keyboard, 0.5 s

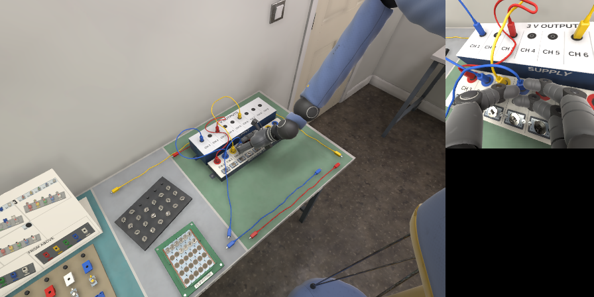R 50 869 695, -61 73 32, 63 20 75, 0, tips 0 -12 160, 15 15 162, -15 -1 157. Base. Camera 921, -3 79 62, 100 4 0

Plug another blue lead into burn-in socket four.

> f4 s1 k3 l6
